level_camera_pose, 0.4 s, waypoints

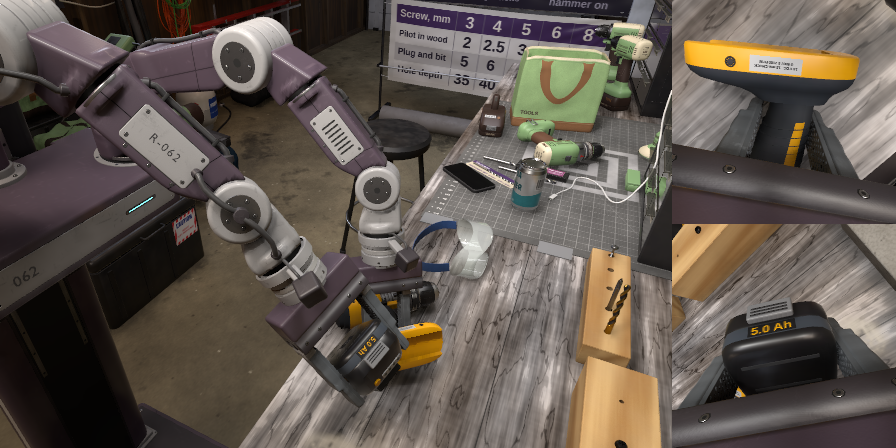R 48 479 397, 58 80 -13, -65 36 -67, 78. L 82 595 547, 8 96 -26, -99 4 -16, 43. Camera 638, 0 56 83, 100 0 0
R512620349558580487435536433078 L521649387508596474401504484043

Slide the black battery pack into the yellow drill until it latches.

R511618348559581495437542434068 L515647386500595470401504514033
